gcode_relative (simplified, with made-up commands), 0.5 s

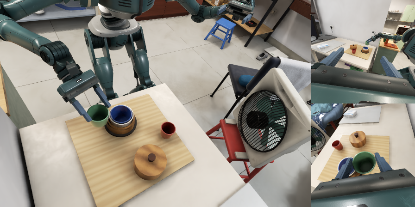R 521 -344 153, 77 28 -57, 34 -94 1, 67. L 390 333 325, 31 -95 -7, -95 -31 -10, 110. Base. Camera 858 -447 639, -45 46 -77, 53 83 19

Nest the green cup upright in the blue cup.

T1 G91 G1 X-7.2 Y78.7 Z-18.7 A0.3 B0.0 C0.4 S61.6
